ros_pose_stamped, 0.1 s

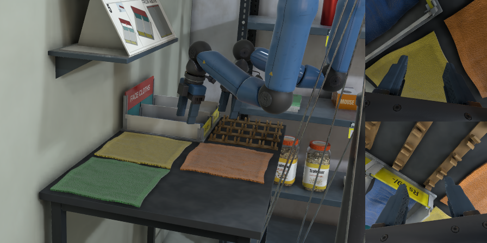R 389 -1 923, 14 7 -99, -92 36 -11, 58. L 454 161 924, 15 4 -99, -92 37 -13, 58. Base. Camera -468 1449 1395, 56 -77 -30, -80 -60 6
right_pose: {position: {x: 0.3895, y: -0.0009, z: 0.9233}, orientation: {x: -0.564, y: 0.822, z: -0.013, w: 0.079}}
right_gripper: {position: 0.0581}
left_pose: {position: {x: 0.4541, y: 0.1611, z: 0.9243}, orientation: {x: -0.561, y: 0.824, z: -0.027, w: 0.075}}
left_gripper: {position: 0.0576}
base: {forward: 0.0000, left: 0.0000, turn_left: 0.000}

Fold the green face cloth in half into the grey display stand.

right_pose: {position: {x: 0.3860, y: 0.0070, z: 0.9198}, orientation: {x: -0.601, y: 0.795, z: -0.045, w: 0.065}}
left_pose: {position: {x: 0.4349, y: 0.1740, z: 0.9208}, orientation: {x: -0.600, y: 0.796, z: -0.051, w: 0.062}}
base: {forward: 0.0000, left: -0.0001, turn_left: 0.000}
